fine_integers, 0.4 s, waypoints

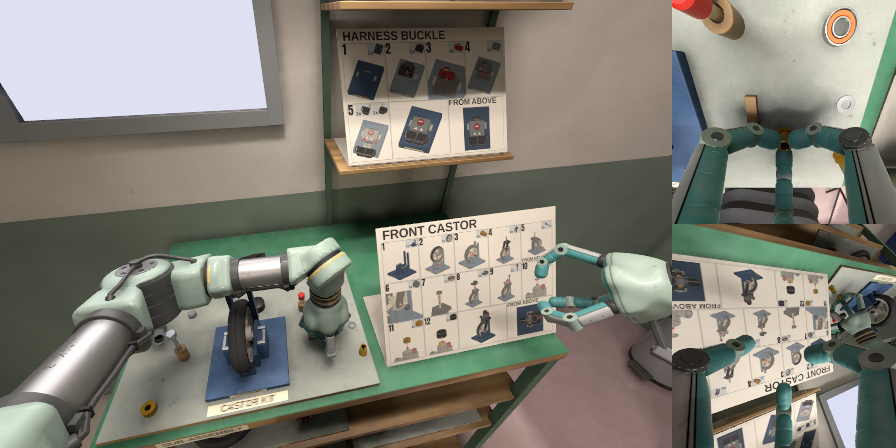R 446 -323 238, 44 56 -70, -11 81 58, 55, tips 0 -44 146, 27 16 134, -27 16 134. L 467 45 28, 0 0 -100, 71 -71 0, 9, tips 0 13 132, 11 -6 132, -11 -6 132. Base. Camera 113 3 614, 80 5 -60, 6 -100 0
44612,-32271,23823,564,25274,8530,5540,0,-4413,14574,2733,1565,13416,-2732,1565,13416,46669,4533,2803,-29035,-11992,20,892,0,1318,13172,1051,-570,13168,-1066,-604,13210,0,0,0

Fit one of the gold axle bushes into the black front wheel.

44618,-32234,23824,564,25277,8529,3137,0,-2730,13219,1975,1120,13253,-1974,1120,13253,46623,4444,2811,-29036,-11992,20,0,0,849,12835,276,-181,12681,-246,-141,12619,18,-20,-2
